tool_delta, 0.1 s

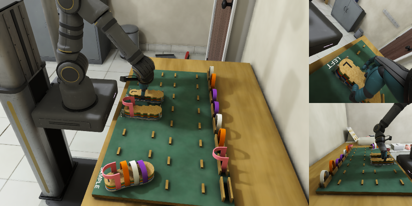R -40 608 860, -3 100 1, 11 0 99, 30, tips 13 10 91, 13 68 92, 5 37 59. Base. Camera 650, 1 61 79, 100 -1 0

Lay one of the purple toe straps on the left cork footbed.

R500500500500500500501t500500500i500500500m500500502 B500500500
